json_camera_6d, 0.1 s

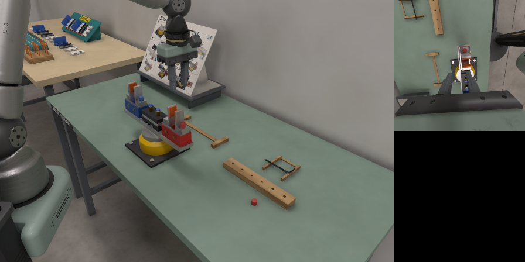R -54 -141 889, 0 85 53, -76 34 -56, 32. Base. Camera 1433, 0 -85 -53
{"arm": {"position": [-0.054, -0.141, 0.889], "rotation": [0.653, 0.402, -0.641, -0.757, 0.342, -0.556], "gripper": 0.032}, "base": [0.000, 0.000, 0.000]}

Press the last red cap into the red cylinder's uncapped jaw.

{"arm": {"position": [-0.012, -0.102, 0.866], "rotation": [0.653, 0.399, -0.643, -0.757, 0.344, -0.555], "gripper": 0.032}, "base": [0.000, 0.000, 0.000]}
